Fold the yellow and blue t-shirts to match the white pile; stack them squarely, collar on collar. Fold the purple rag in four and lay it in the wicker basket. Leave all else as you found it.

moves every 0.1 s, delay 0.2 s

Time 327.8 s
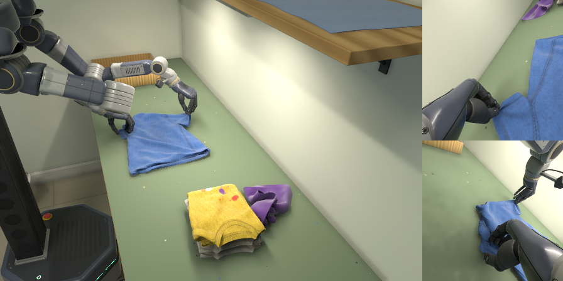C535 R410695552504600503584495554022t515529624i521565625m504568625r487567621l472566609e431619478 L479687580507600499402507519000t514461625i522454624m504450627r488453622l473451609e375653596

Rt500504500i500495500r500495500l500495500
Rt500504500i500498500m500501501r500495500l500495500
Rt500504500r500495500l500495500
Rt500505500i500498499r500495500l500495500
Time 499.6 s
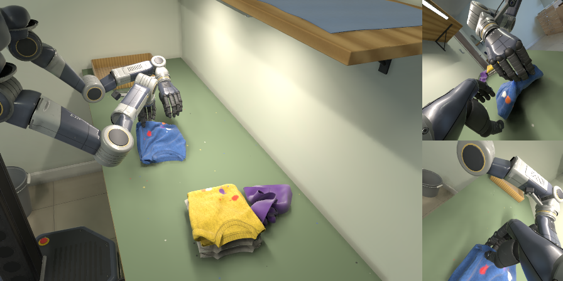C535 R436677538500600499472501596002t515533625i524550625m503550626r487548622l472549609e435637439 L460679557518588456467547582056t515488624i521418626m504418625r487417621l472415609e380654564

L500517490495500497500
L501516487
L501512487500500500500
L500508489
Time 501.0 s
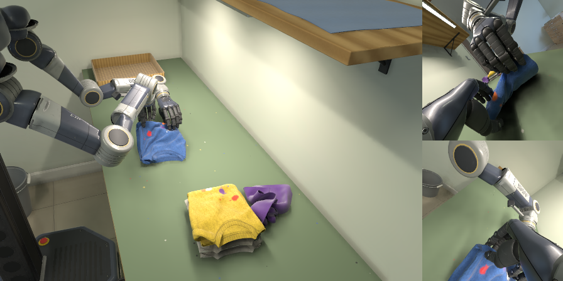C535 R436677538500600499472501596002t515533625i524550625m503550626r487548622l472549609e435637439 L460690549522582446469558576047t515484624i521422626m504422625r488422622l472419609e379656560

Lt500496500i500506500m500505500r500505500l500504500
Lt500496500i500506500m500505500r500505500l500504500
Lt500496500i500506500m500505500r500505500l500504500
Lt500496500i500506500m500505500r500505500l500505500
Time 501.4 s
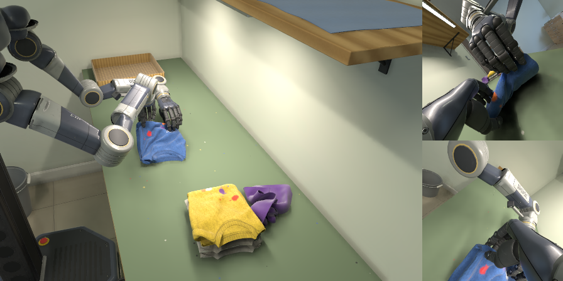C535 R436677538500600499472501596002t515533625i524550625m503550626r487548622l472549609e435637439 L461690548522582446469558576036t515479624i521429626m504428625r488428622l472424609e379656560

Lt500496500i500506500m500505500r500505500l500505500
Lt500496500i500506500m500505500r500505500l500505500
Lt500495500i500506500m500505500r500505500l500505500
Lt500495500i500507500m500505500r500505500l500505500
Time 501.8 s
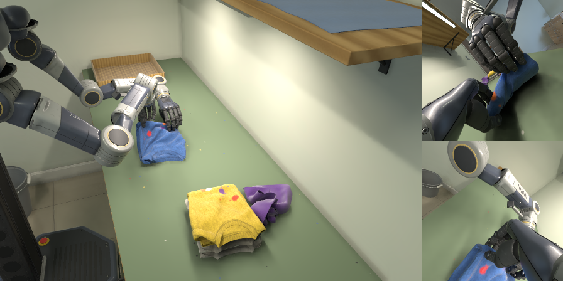C535 R436677538500600499472501596002t515533625i524550625m503550626r487548622l472549609e435637439 L461690549522582446469558576025t515475624i521436626m504435625r488434622l472430609e379656560

Lt500495500i500507500m500505500r500505500l501506500
Lt500495500i500507500m500505500r500505500l501506500
Lt500495500i500508499m500505500r500505500l500506500
Lt500494500i500508499m500506500r500505500l500506500
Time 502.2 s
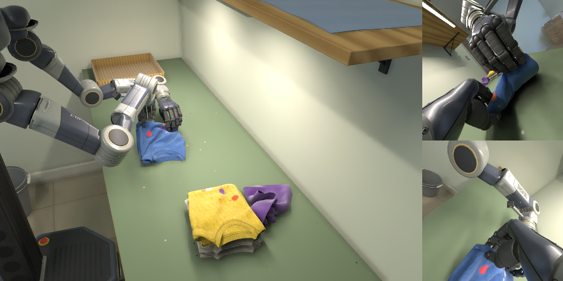C535 R436677538500600499472501596002t515533625i524550625m503550626r487548622l472549609e435637439 L461690549522582446469558576013t515470625i521444626m504441626r488440622l473437609e379656560

Lt500494500i500508498m500506500r500505500l500506500
Lt500492499m500506499r500505500l500506500
Lt500496499i499504499m500507499r500505500l500506500
Lm500507499r500506500l500506500
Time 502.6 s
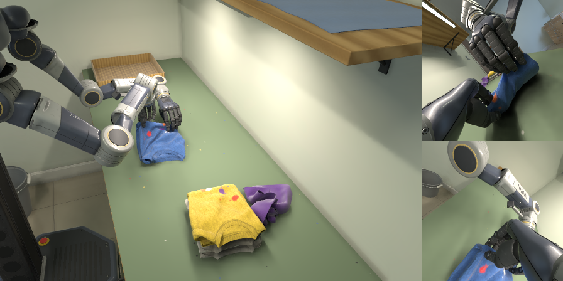C535 R436677538500600499472501596002t515533625i524550625m503550626r487548622l472549609e435637439 L461690548522582446469558576007t515468626i522447626m504446626r487446622l472445610e379656560

Lt501491498i499505498m501502499r500505500
Lt501485497i499508498m501502498
Lt501481495i499510497m501503497
hold
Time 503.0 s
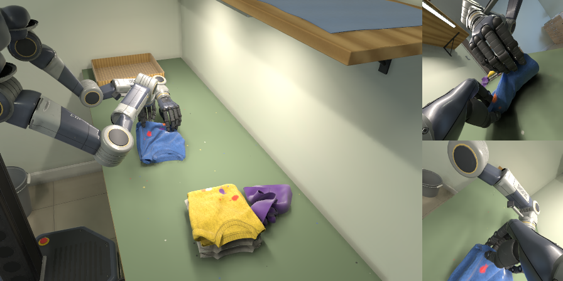C535 R436677538500600499472501596002t515533625i524550625m503550626r487548622l472549609e435637439 L461690549522582446469558576006t515468626i522447626m504447627r487452622l472450610e379656560

hold
Lt501483495
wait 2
R500498499 L501493498502500501500
R500497498 L503486497505500502500t502478493i498513495m500507497
R500496497t502525491 L505479496508500503500t502476491i497515494
R500494495 L506475494510500504500e504497504
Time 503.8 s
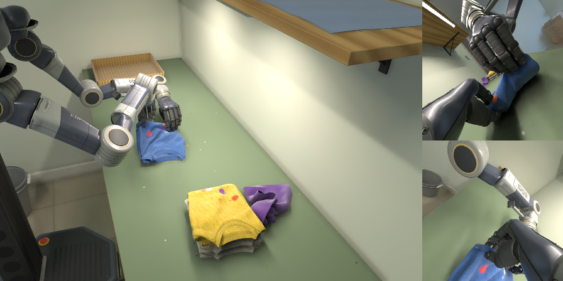C535 R436677538500600499472501596002t515533625i524550625m503550626r487548622l472549609e435636439 L461688548521583448469556577005t515467626i522447626m504447626r487452622l472451610e380656560

R500492494 L506473492510500504500t502476491
R501490493 L506474491510500504500m501507496
R503488491t502524492e504494493 L507475488509500504500
R504486488e504493491 L507477486509501504500
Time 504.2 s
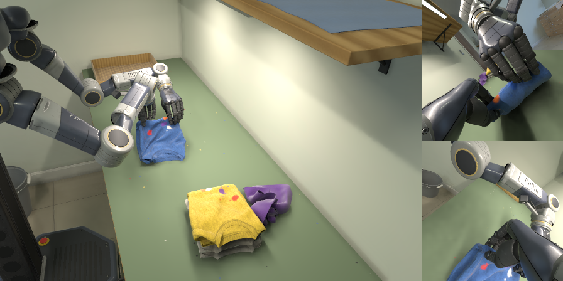C535 R437674536500600499472501596002t515533625i524550625m503550626r487548622l472549609e435636437 L464678546516591461466542584004t514466625i519447626m503447626r487452622l472451610e382655561

R505483486e503494490 L507477484510501503500
R506481484e503494489 L507478482510500503500
R507481483e504493488 L507478482509500504500
R507481483 L507478481509501504500
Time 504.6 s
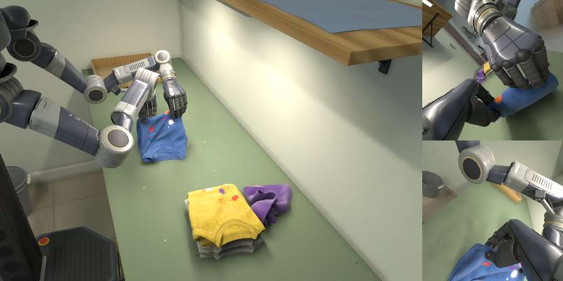C535 R439667531500600499472501596002t515532625i524549625m503550626r487548622l472549609e437633432 L467668541510596475465527590004t514466625i519447626m504448626r487452622l472451610e387651560

R507482483501500500500 L507479481507501503500
R507482483 L507480482505501502500
R507482482501501501500 L508481481504500501500
R507483482501501501500 L508482481503500501500
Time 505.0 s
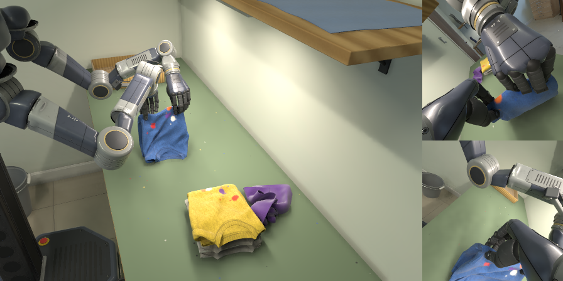C535 R443659524500600500472500596002t515532625i524549625m503550626r487548622l472549609e438631427 L470659533505599487465514593004t514466625i519447626m504448626r487452622l472451610e395644559

R507483481501500501500 L508482480503501501500
R507482481501500500500 L508482480503501500500
R507482482501500500500 L507481481503500500500
R506482484502500501500e501492488 L507481483502500501500
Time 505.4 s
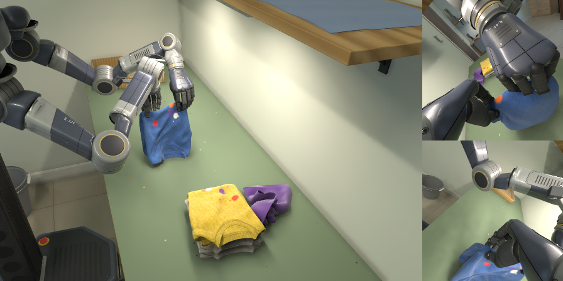C535 R446651515499600502473498596002t515532625i524549625m503550626r487548622l472549609e438629420 L474651524503600492465508593004t514466625i519447626m504448626r487452622l472451610e401638556

R505480485502501501500 L506480484
R505479486 L505479486
R505479487502500501500 L504478488499500499500
R505478488503500501500 L504477488498500499500
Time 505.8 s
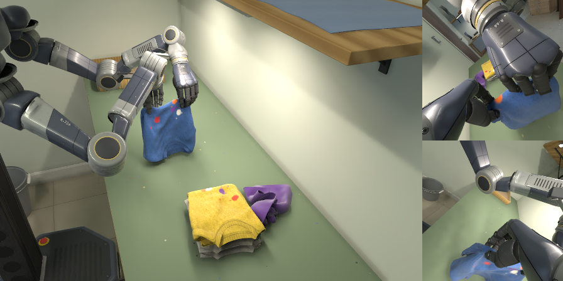C535 R449643508499600505474495596002t515533625i524549625m503550626r487548622l472549609e438626415 L478643517502600495465506594004t514466625i519447626m504448626r487452622l472451610e406631552

R504477488503500501500 L504476489497500499500
R503476489 L503476489497500498500
R503475489502500500500 L502475490497500498500
R503475491503500501500 L502475492496500499500
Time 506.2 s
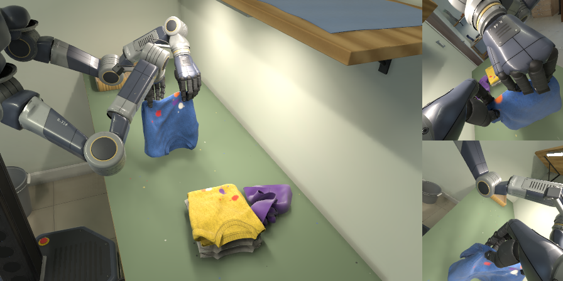C535 R452633503497600509474490596002t515533625i524549625m503550626r487548622l472549609e438623413 L480633512503600491466509593004t514466625i519447626m504448626r487452622l472451610e410625550

R502479493e503489497 L502479494497500499500
R501485495501500500500e503489497 L501485496
R500492498 L499492498499500499500
hold
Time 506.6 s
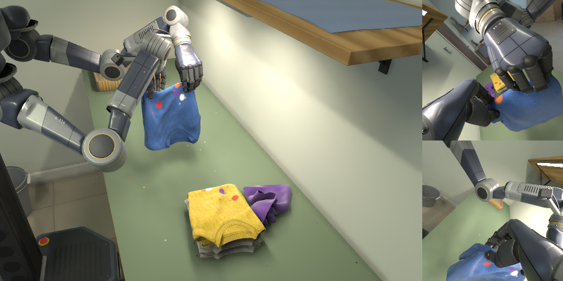C535 R453623499497599512474487596002t515533625i524550625m503550626r487548622l472549609e439619411 L482623508505599487466514593004t514466625i519447626m504448626r487452622l472451610e412619548

hold
hold
hold
hold
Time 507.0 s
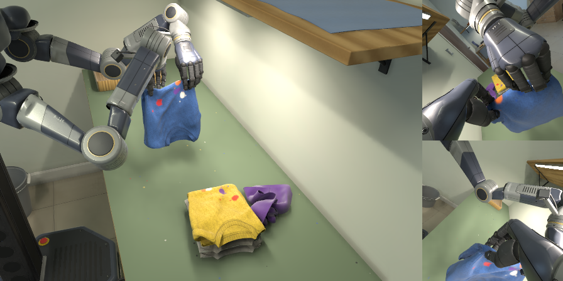C535 R454622499497599513474487596002t515533625i524550625m503550626r487548622l472549609e440618411 L482622508505599486466515593004t514466625i519447626m504448626r487452622l472451610e412620548

L498499501
R498500501
hold
L498500501
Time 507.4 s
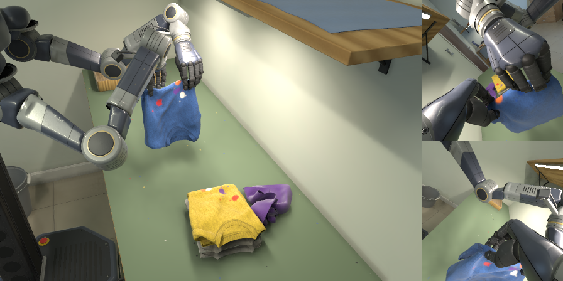C535 R453622499497599513474487596002t515533625i524550625m503550626r487548622l472549609e440619411 L482622508505599486466515593004t514466625i519447626m504448626r487452622l472451610e412620548

hold
hold
hold
hold
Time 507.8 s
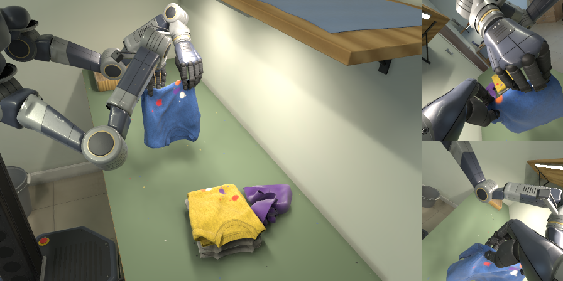C535 R453622499497599513474487596002t515533625i524550625m503550626r487548622l472549609e440619411 L482623508505599486466515593004t514466625i519447626m504448626r487452622l472451610e412620548

hold
hold
hold
hold
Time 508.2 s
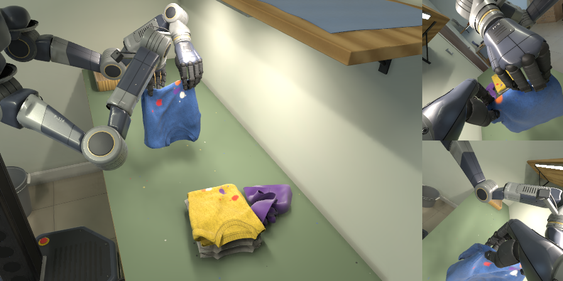C535 R453622499497599513474487596002t515533625i524550625m503550626r487548622l472549609e440619411 L482623508505599486466515593004t514466625i519447626m504448626r487452622l472451610e412620548

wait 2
B500499500
B501495500
L499499500 B502488501
B503479501
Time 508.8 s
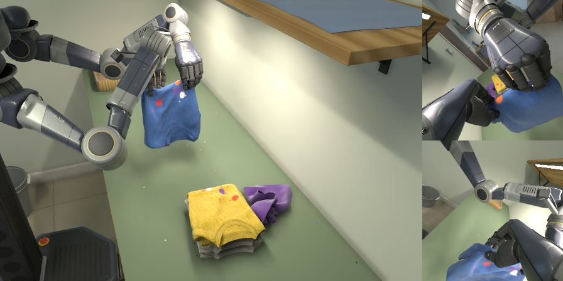C535 R453622499497599513474487596002t515533625i524550625m503550626r487548622l472549609e440619410 L482622508505599486466515593004t514466625i519447626m504448626r487452622l472451610e412620548

B504471501
B505464501
B506457501
B507451501
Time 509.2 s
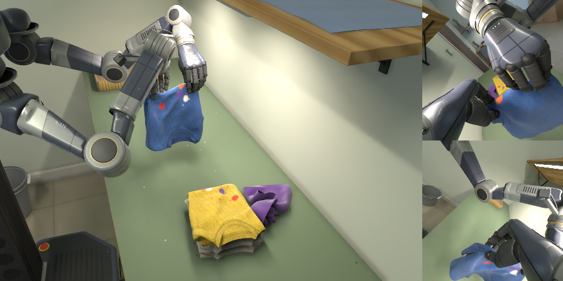C535 R459622488497599512474487596002t515533625i524550625m503550626r487548622l472549609e445619399 L487622497505599486466515593004t514466625i519447626m504448626r487452622l472451610e417620537

B508446502
B509442502
B509439502
B509437502
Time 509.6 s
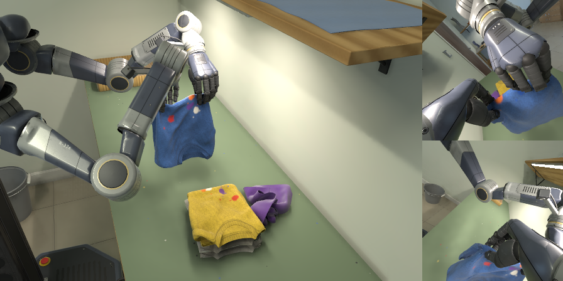C535 R469622467497599513474487596002t515533625i524550625m503550626r487548622l472549609e456619378 L497622476506599486465515593004t514466625i519447626m504448626r487452622l472451610e427620515

B509435502
B509435502
B509436502
B509438502
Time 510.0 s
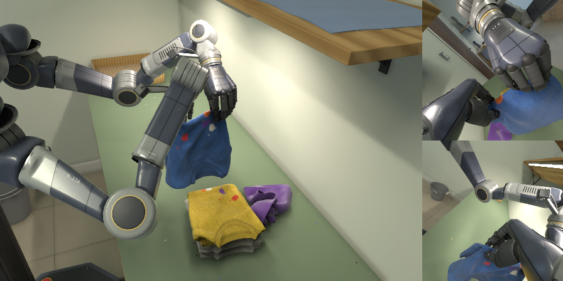C535 R481622441497599513473487595002t515533625i524550625m503550626r487548622l472549609e468619352 L509622450506599487465515592004t514466625i519447626m504448626r487452622l472451610e439620489

B509442502
B508446502
B507450501
L497499502500500500500 B506456501
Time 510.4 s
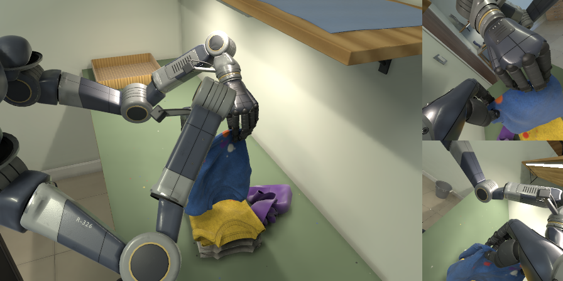C535 R492622417496599513472487595002t515533625i524550625m503550626r487548622l472549609e480619329 L521623427505599487464514592004t514466625i519447626m504448626r487452622l472451610e450620466

B506463501
B505470501
B503477501
L498499502 B502485501
